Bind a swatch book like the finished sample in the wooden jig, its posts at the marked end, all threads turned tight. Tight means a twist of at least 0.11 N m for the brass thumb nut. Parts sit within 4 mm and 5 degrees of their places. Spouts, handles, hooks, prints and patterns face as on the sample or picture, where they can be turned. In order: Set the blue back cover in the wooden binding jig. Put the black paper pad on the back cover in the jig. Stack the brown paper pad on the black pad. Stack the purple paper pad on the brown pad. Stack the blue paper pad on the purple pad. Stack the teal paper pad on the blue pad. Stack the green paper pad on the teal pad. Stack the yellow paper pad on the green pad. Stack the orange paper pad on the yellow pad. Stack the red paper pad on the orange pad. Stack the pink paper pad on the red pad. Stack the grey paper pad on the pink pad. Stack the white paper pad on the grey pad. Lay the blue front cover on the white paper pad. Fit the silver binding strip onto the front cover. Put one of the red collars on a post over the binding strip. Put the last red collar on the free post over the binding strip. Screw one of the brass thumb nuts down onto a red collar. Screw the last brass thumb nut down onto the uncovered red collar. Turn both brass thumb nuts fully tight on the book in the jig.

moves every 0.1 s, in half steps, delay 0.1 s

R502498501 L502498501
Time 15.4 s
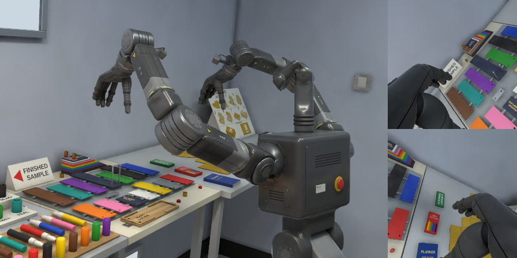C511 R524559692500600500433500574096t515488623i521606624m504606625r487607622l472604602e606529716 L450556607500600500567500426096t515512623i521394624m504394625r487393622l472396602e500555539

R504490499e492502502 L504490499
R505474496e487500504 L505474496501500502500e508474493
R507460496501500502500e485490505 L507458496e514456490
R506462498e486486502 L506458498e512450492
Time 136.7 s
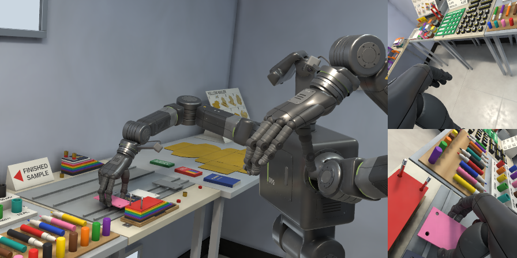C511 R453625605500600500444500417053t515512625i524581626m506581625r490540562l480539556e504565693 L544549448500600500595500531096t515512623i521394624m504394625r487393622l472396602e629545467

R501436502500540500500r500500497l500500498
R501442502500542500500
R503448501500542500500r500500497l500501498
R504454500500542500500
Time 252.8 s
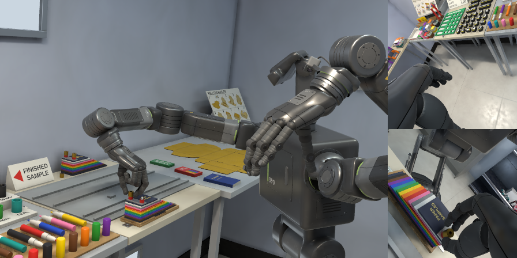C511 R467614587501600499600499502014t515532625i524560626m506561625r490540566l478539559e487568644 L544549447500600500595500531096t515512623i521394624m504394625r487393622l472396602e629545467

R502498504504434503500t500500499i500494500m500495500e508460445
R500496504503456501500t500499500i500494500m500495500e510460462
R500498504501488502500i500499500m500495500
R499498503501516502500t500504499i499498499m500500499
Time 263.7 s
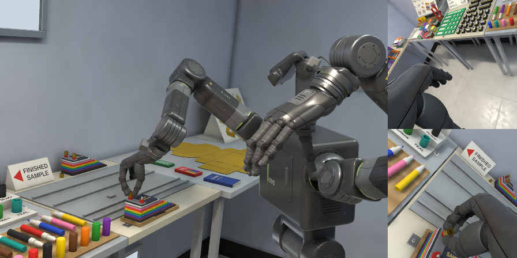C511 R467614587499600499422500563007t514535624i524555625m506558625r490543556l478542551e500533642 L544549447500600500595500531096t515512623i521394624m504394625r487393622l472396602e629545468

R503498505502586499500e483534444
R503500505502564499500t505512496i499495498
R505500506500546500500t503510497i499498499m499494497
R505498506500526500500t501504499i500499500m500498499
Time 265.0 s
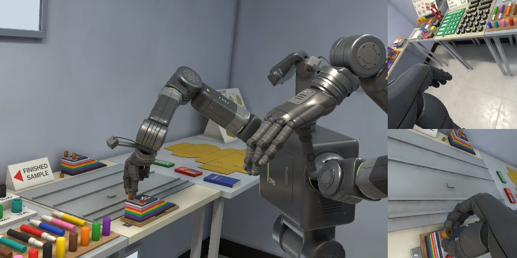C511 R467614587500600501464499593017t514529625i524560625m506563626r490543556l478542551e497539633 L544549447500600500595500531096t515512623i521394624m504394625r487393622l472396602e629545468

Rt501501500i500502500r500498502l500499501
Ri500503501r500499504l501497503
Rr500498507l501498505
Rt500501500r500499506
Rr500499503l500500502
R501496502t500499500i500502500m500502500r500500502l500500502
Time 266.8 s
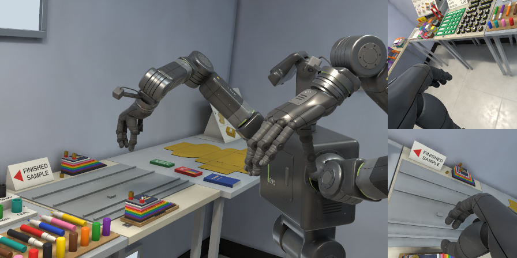C511 R458580599500600502437498578025t515527625i524567626m506567626r490541566l479539559e505527653 L544549447500600500595500531096t515512623i521394624m504394625r487393622l472396602e629545468

R424500594502470499500e501520578
R425500593502468499500e503522574
R424498591503468501500e506524571
R425500593503468501500e504530567
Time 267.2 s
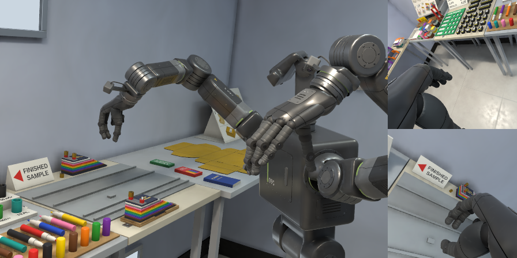C511 R442580617501600504422499562025t515527625i524567626m506567626r490541566l479539559e505532668 L544549447500600500595500531096t515512623i521394624m504394625r487393622l472396602e629545468

R424500594502466499500e504532563
R424500595502466499500
R424498594503466501500e499546552
R425500593503466501500
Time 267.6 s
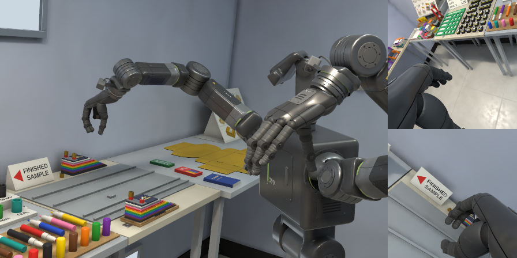C511 R426580636501600506409498542025t515527625i524567626m506567626r490541566l479539559e505539679 L544549447500600500595500531096t515512623i521394624m504394625r487393622l472396602e629545467

R425500593503466501500
R424498594502466499500
R424498594502468499500
R427510587503466501500
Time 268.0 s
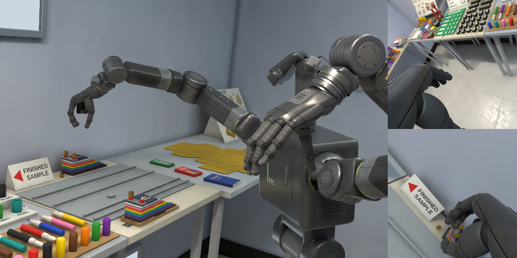C511 R410580655500600507402499520025t515527625i524567626m506567626r490541566l479539559e503547682 L544549448500600500595500531096t515512623i521394624m504394625r487393622l472396602e629545468

R434532579503464501500
R447562564503466501500
R465590542503468501500e480552501
R480608523503472501500e490552512
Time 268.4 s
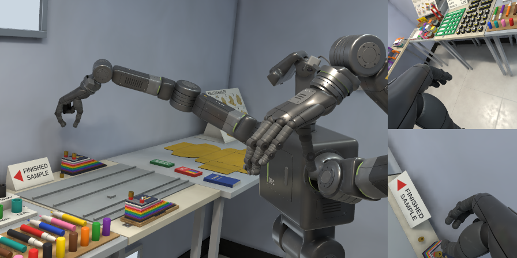C511 R398589670499600509400499497025t515527625i524567626m506567626r490541566l479539559e498557680 L544549448500600500595500531096t515512623i521394624m504394625r487393622l472396602e629545468

R487614515500476500500e493554512
R493614512500478500500e495556512
R493616512500480500500e493558504
R494604510501484502500
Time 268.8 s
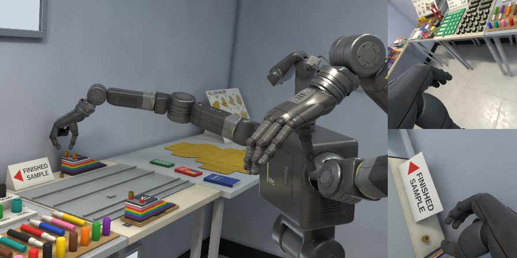C511 R395613673498600510402500479025t515527625i524567626m506567626r490541566l479539559e496568682 L544549448500600500595500531096t515512623i521394624m504394625r487393622l472396602e629545468

R496580506
R499550503500496500500
R501522502500498500500
hold
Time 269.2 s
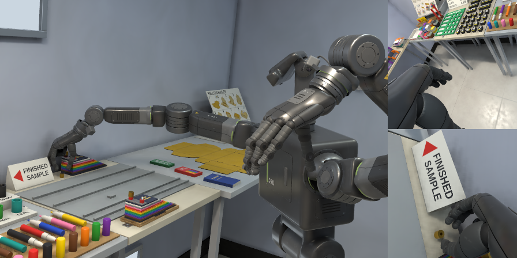C511 R394628675497599510404500474025t515527625i524567626m506567626r490541566l479539559e495574682 L544549448500600500595500531096t515512623i521394624m504394625r487393622l472396602e629545468

hold
hold
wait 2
R504496498
hold
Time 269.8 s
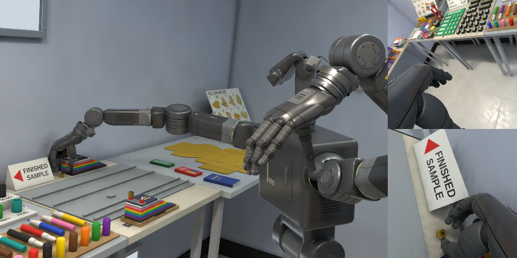C511 R394628674497599510404500473025t515527625i524567626m506567626r490541566l479539559e496574682 L544549448500600500595500531096t515512623i521394624m504394625r487393622l472396602e629545468

hold
hold
R502510499
R502522499
R502526499
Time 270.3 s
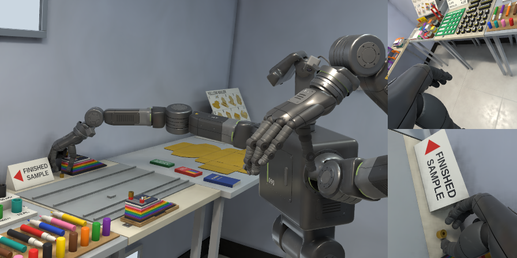C511 R394630674497599510404500473025t515527625i524567626m506567626r490541566l479539559e496575682 L544549448500600500595500531096t515512623i521394624m504394625r487393622l472396602e629545468

R502520499
R503512501
hold
hold
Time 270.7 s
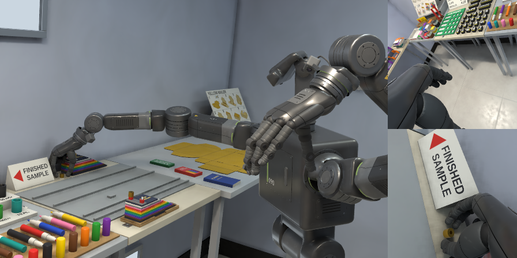C511 R394633674497599510404500473025t515527625i524567626m506567626r490541566l479539559e496577682 L544549448500600500595500531096t515512623i521394624m504394625r487393622l472396602e629545468

Rt500504500i500496500m500496500
Rt500506500i500493500m500494500
Rt500506500
Rt500506499i500494499m500494499
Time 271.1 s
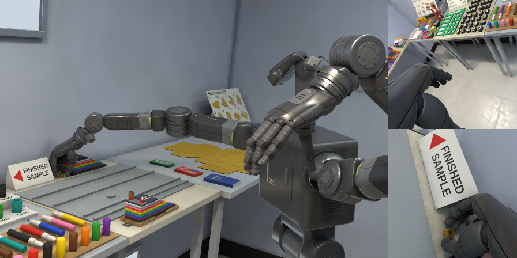C511 R394633674497599510404499473016t515532625i524562626m506562626r490541566l479539559e496577682 L544549448500600500595500531096t515512623i521394624m504394625r487393622l472396602e629545468

Rt501505499i499496499m500497499
Rt501509497i499494498m500495498r500500498l500500498
Rt501511497i499494498m500495498r500500497
Rt501510497l501500497
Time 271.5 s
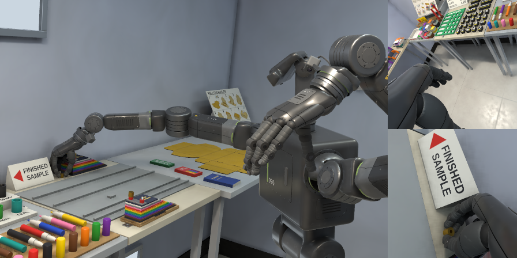C511 R394633674497599510404500473008t515536624i524558625m507559625r490541564l479539558e496577682 L544549448500600500595500531096t515512623i521394624m504394625r487393622l472396602e629545468

R501494502t500507498i499496499r500500497l501501497
R500476500t500506498r500500497
R500452500500498500500l500500498
R502422499500490500500m499497499r500500497l500500498
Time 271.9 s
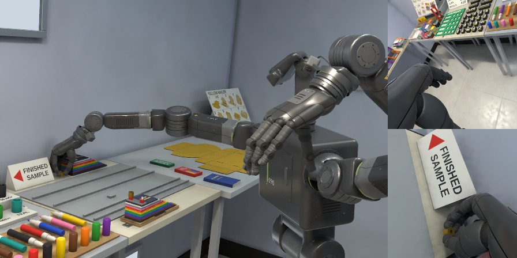C511 R394629674497599510404500473008t515536624i523558625m507559625r490541561l479540555e496575682 L544549448500600500595500531096t515512623i521394624m504394625r487393622l472396602e629545468

R505400497500484500500
R513392487500476500500r500501497l500501498e503454496
R526398472500470500500
R547428450500466500500
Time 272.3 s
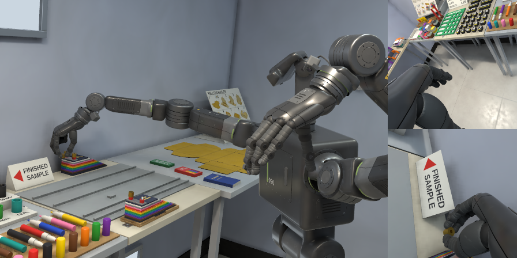C511 R396610671495599509409500459008t515536624i523558625m506559625r490541558l479540553e497567682 L544549448500600500595500531096t515512623i521394624m504394625r487393622l472396602e629545468

R565460432500464500500t500507498m500496498r499501498l500501499
R575484421500464500500t500508498i500495499
R576494418499464498500t500510497i499495498m500495498l500501499e533494544
R575498416499464498500t500511497i499494498m500495498r500501499
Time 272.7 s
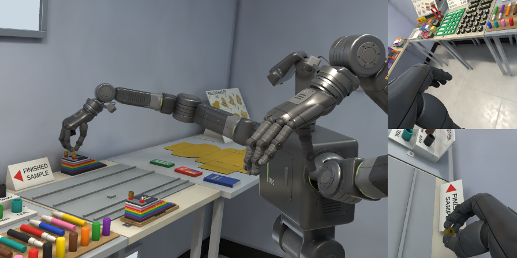C511 R410604656493599509422500437007t515536624i524558625m506559625r490542556l478541552e504565692 L544549448500600500595500531096t515512623i521394624m504394625r487393622l472396602e629545468

R576500415497462499500i499495498
R576498414497462499500m500494498
R576500415499462498500t500509497
R576500415499462498500t500508497i499496499m500495498e503496505
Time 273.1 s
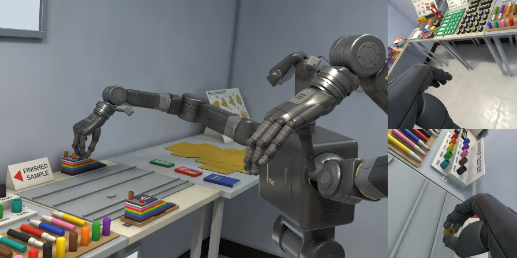C511 R425604639491599506441500419007t515536624i524557625m506559625r490543556l478542551e507565697 L544549448500600500595500531096t515512623i521394624m504394625r487393622l472396602e629545468

R576500415499462498500t500506498i499497499m500496499e503494501
R575498416500462500500t500505499m500497499e498496496
R575498416500462500500r500500501e493498490
R575500416499464498500t500504499i500498500l500500501e489498487
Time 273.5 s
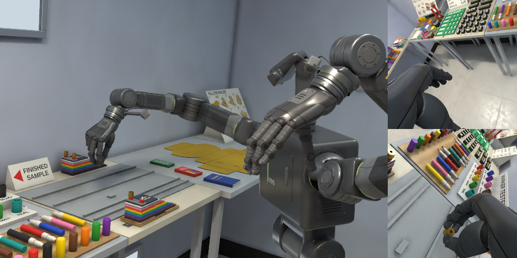C511 R440605622490599504465500406008t514535624i524557625m506559625r490543556l478542551e506564696 L544549448500600500595500531096t515512623i521394624m504394625r487393622l472396602e629545468

R575500416497466499500t500503499i500499500m500498499r500499502l500499502e487496482
R575502416499466498500r500499502l501499502e481494476
R575502416499468498500t500502499i500499499m500499499r500499503l501499502e482494473
R574506419499470498500r500499503l501499502e478496469
